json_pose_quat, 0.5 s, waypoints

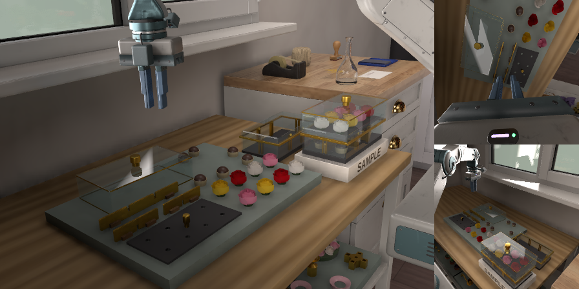R 581 370 257, -1 0 -100, -94 -35 1, 17. Base. Camera -43 949 480, 59 -72 -35, -78 -62 -4
{"arm": {"position": [0.581, 0.370, 0.257], "rotation": [0.002, 0.820, -0.572, -0.003], "gripper": 0.017}, "base": [0.000, 0.000, 0.000]}

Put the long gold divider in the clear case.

{"arm": {"position": [0.605, 0.421, 0.133], "rotation": [0.000, 0.707, -0.707, -0.001]}}
